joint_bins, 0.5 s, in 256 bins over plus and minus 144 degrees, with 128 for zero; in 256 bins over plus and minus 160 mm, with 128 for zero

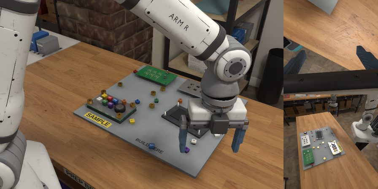R joints 19 15 114 0 51 -80, 488 -148 1057, 0 0 -100, 87 -49 0, 110. Torso joints 539. Base. Camera 131 -459 1508, 41 71 -57, 87 -50 0

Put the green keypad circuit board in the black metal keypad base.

128 128 128 128 128 128 255 128 165 124 142
